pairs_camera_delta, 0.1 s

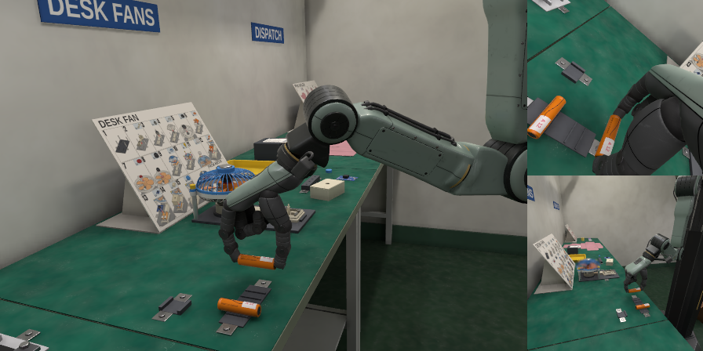R -12 133 684, 6 97 25, -92 -5 39, 40, tips 20 15 149, 20 94 150, 8 54 76, -13 51 68. Base. Camera 1156, -6 -97 -25

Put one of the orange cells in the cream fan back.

position x=+9 y=-19 z=+47 rotation rx=+0.2 ry=+0.1 rz=+0.0 grip=-15 thumb thumb_x=+1 thumb_y=+14 thumb_z=-1 index index_x=+2 index_y=-13 index_z=-1 middle middle_x=+0 middle_y=+0 middle_z=+0 ring ring_x=+0 ring_y=+1 ring_z=-1 | base forward=+0 left=+0 turn_left=+0.0
